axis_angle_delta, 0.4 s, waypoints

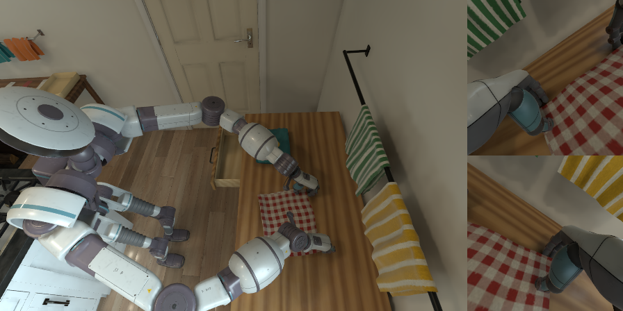R 970 -130 801, 2 1 -100, 100 1 2, 59, tips 21 17 153, 30 97 155, 6 97 154. L 946 135 803, -5 0 -100, -100 0 5, 42, tips 21 -27 153, 30 -89 154, 6 -89 154. Base. Camera 759 -404 1886, -15 57 -81, 99 9 -12

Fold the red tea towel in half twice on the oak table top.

right position: 0.4 0.0 -0.1; rotation: -0.17 -0.98 -0.04 0.7; gripper: 7.7; thumb: 0.1 -1.2 0.0; index: 0.0 0.6 0.0; middle: 0.0 0.6 0.0
left position: 0.0 0.0 0.0; gripper: 4.2; thumb: 0.0 0.0 0.0; index: 0.0 0.0 0.0; middle: 0.0 0.0 0.0
base: 0.0 0.0 0.0
